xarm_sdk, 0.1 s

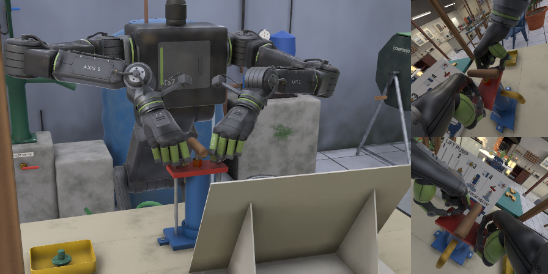R 526 -160 178, 2 19 -98, 100 5 3, 0, tips 17 38 103, 21 49 103, 7 45 64, -10 42 58, -22 41 52. L 535 -66 181, -1 -21 -98, -65 75 -15, 1, tips 18 -35 106, 18 -59 109, 6 -44 68, -10 -41 61, -21 -40 55. Base. Camera 1591 -519 612, -89 35 -30, 36 93 1
right.set_servo_cartesian([525.9, -159.9, 177.6, 178.3, -10.7, 92.9])
right.set_gripper_position(0)
right.move_thumb(17.5, 38.4, 103.3)
right.move_index(21.3, 48.5, 103.4)
right.move_middle(6.7, 44.5, 64.2)
right.move_ring(-10.0, 41.6, 57.6)
right.move_little(-21.7, 41.0, 51.8)
left.set_servo_cartesian([534.9, -66.1, 181.5, -171.3, -8.3, -140.2])
left.set_gripper_position(10)
left.move_thumb(17.6, -35.3, 105.9)
left.move_index(18.2, -58.9, 108.8)
left.move_middle(6.2, -44.0, 67.8)
left.move_ring(-9.5, -41.4, 60.6)
left.move_little(-21.0, -39.8, 54.8)
base.move(0.0, 0.0, 0.0)

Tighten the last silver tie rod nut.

right.set_servo_cartesian([528.9, -165.6, 176.9, 176.4, -10.2, 105.1])
right.set_gripper_position(58)
right.move_thumb(17.7, 30.4, 106.8)
right.move_index(17.7, 64.3, 107.9)
right.move_middle(5.7, 44.5, 72.2)
right.move_ring(-10.1, 39.9, 64.8)
right.move_little(-20.6, 39.1, 57.8)
left.set_servo_cartesian([533.3, -67.6, 180.6, -173.6, -9.6, -127.7])
left.set_gripper_position(62)
left.move_thumb(18.7, -30.3, 106.9)
left.move_index(18.2, -63.5, 108.9)
left.move_middle(6.2, -44.1, 68.9)
left.move_ring(-9.6, -41.6, 60.4)
left.move_little(-21.1, -39.8, 55.1)
